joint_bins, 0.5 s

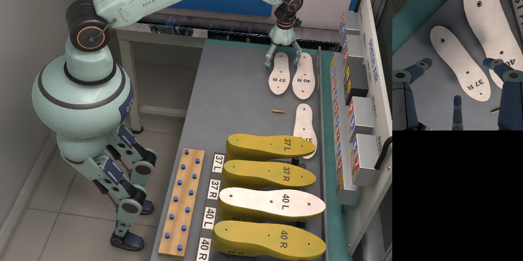R joints -28 60 57 -4 57 95, 570 312 66, 0 0 -100, 42 -91 0, 108, tips 0 -62 147, 54 31 146, -53 31 147. Torso joints 287. Base. Camera 484 -1076 1137, -11 67 -74, 99 17 0

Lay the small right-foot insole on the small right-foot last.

128 134 127 128 123 130 194 128 128 128 128 128 128 128 128 128 128 128 128 128
